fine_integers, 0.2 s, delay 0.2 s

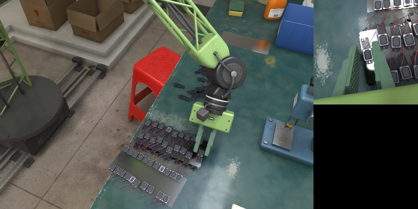R 1114 -192 28, 3 -63 -78, -100 -4 0, 21. Base. Camera 1158 -597 695, -27 59 -76, 91 41 0
111364,-19188,2809,18707,-17905,6648,2119,0,0,0

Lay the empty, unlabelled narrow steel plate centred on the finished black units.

111379,-19190,5397,18706,-17909,6643,2119,0,0,0
